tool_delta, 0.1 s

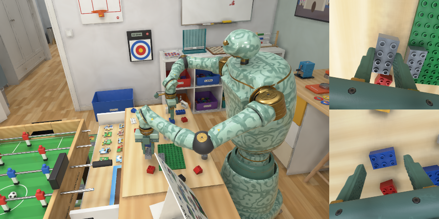R 8 717 1202, 0 100 0, -16 0 99, 64. L -111 720 861, -1 100 0, 100 1 -4, 31. Base. Camera 780, -2 49 87, 100 4 0

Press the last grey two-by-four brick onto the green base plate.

R500500500 L529534479499500493470 B500500500
